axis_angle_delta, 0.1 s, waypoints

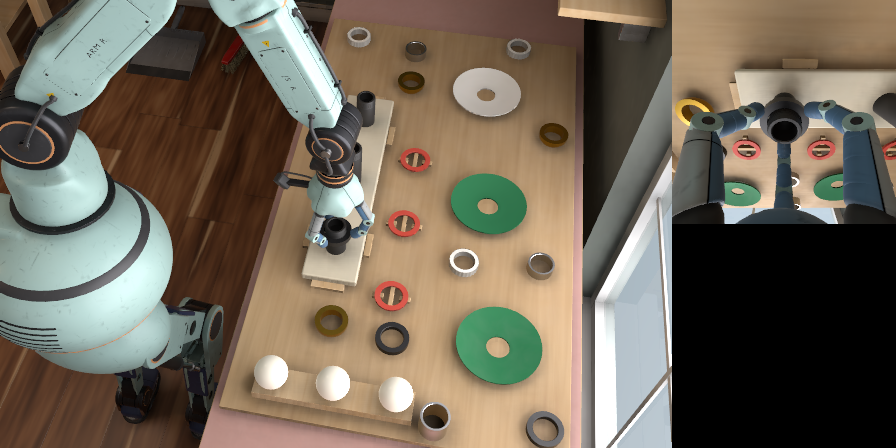R 75 -428 87, 0 0 -100, 89 -46 0, 51, tips 0 -33 146, 30 17 146, -29 17 146. Base. Camera -686 -619 1187, 57 14 -81, 23 -97 -1

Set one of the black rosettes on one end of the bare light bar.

position: 0.0 0.0 -3.6; rotation: -0.95 -0.26 -0.18 0.1; gripper: 3.6; thumb: 0.0 1.2 -0.4; index: -1.5 -0.9 -0.5; middle: 1.6 -0.9 -0.6
base: 0.0 0.0 0.1
